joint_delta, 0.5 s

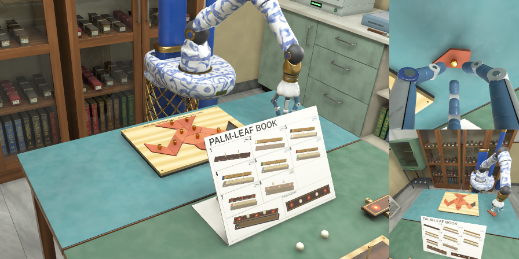R joints -22 41 -14 93 12 48 -14, 557 108 68, 1 0 -100, 96 30 0, 31, tips 0 -24 146, 20 12 147, -20 12 146. Torso joints 535. Base. Camera 1627 -1029 849, -72 48 -50, 53 85 4

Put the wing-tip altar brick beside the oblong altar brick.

R507532510508507460495484t500508500i493496500m507496500 B500500500
